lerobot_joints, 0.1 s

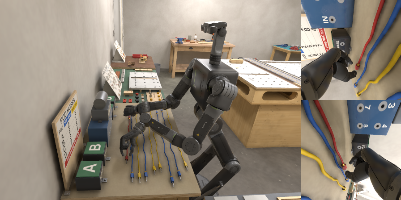R joints 24 7 -40 89 -37 -94 15, 492 -196 32, 0 -75 -66, 100 0 0, 14, tips 15 27 124, 15 67 126, 6 43 74, -10 40 66, -21 39 59. L joints 23 12 -38 92 -33 -89 12, 503 231 31, 4 75 -66, -100 5 0, 13, tips 15 -27 124, 16 -67 126, 7 -44 74, -10 -40 66, -21 -39 60. Torso joints 384. Base. Camera 483 1093 784, -10 -90 -43, -99 9 5
{"right_j1.pos": 24.0, "right_j2.pos": 7.0, "right_j3.pos": -40.2, "right_j4.pos": 89.2, "right_j5.pos": -37.2, "right_j6.pos": -93.5, "right_j7.pos": 14.9, "right_grip.pos": 14, "right_thumb_x.pos": 15.0, "right_thumb_y.pos": 26.6, "right_thumb_z.pos": 123.8, "right_index_x.pos": 15.2, "right_index_y.pos": 67.3, "right_index_z.pos": 125.5, "right_middle_x.pos": 6.5, "right_middle_y.pos": 43.2, "right_middle_z.pos": 73.6, "right_ring_x.pos": -9.9, "right_ring_y.pos": 40.4, "right_ring_z.pos": 66.1, "right_little_x.pos": -21.0, "right_little_y.pos": 39.3, "right_little_z.pos": 59.4, "left_j1.pos": 23.5, "left_j2.pos": 12.4, "left_j3.pos": -38.4, "left_j4.pos": 91.6, "left_j5.pos": -32.7, "left_j6.pos": -88.9, "left_j7.pos": 12.4, "left_grip.pos": 14, "left_thumb_x.pos": 15.2, "left_thumb_y.pos": -27.2, "left_thumb_z.pos": 124.3, "left_index_x.pos": 15.5, "left_index_y.pos": -66.6, "left_index_z.pos": 125.6, "left_middle_x.pos": 6.7, "left_middle_y.pos": -43.9, "left_middle_z.pos": 73.8, "left_ring_x.pos": -9.7, "left_ring_y.pos": -39.8, "left_ring_z.pos": 65.7, "left_little_x.pos": -21.4, "left_little_y.pos": -39.2, "left_little_z.pos": 59.6, "t1.pos": 384.1, "forward.pos": 0.0, "left.pos": 0.0, "turn_left.pos": 0.0}

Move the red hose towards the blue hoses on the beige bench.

{"right_j1.pos": 24.0, "right_j2.pos": 7.2, "right_j3.pos": -41.6, "right_j4.pos": 86.0, "right_j5.pos": -38.2, "right_j6.pos": -90.7, "right_j7.pos": 15.8, "right_grip.pos": 15, "right_thumb_x.pos": 15.1, "right_thumb_y.pos": 26.6, "right_thumb_z.pos": 123.8, "right_index_x.pos": 15.1, "right_index_y.pos": 67.0, "right_index_z.pos": 125.5, "right_middle_x.pos": 6.4, "right_middle_y.pos": 43.4, "right_middle_z.pos": 73.6, "right_ring_x.pos": -9.9, "right_ring_y.pos": 40.4, "right_ring_z.pos": 65.4, "right_little_x.pos": -21.6, "right_little_y.pos": 39.3, "right_little_z.pos": 59.4, "left_j1.pos": 23.4, "left_j2.pos": 12.1, "left_j3.pos": -40.2, "left_j4.pos": 87.9, "left_j5.pos": -34.8, "left_j6.pos": -87.6, "left_j7.pos": 15.2, "left_grip.pos": 14, "left_thumb_x.pos": 15.5, "left_thumb_y.pos": -27.4, "left_thumb_z.pos": 124.3, "left_index_x.pos": 15.4, "left_index_y.pos": -67.3, "left_index_z.pos": 125.5, "left_middle_x.pos": 6.6, "left_middle_y.pos": -43.8, "left_middle_z.pos": 73.2, "left_ring_x.pos": -9.7, "left_ring_y.pos": -39.7, "left_ring_z.pos": 65.6, "left_little_x.pos": -21.2, "left_little_y.pos": -39.3, "left_little_z.pos": 59.7, "t1.pos": 384.6, "forward.pos": -0.1, "left.pos": -0.1, "turn_left.pos": 0.0}
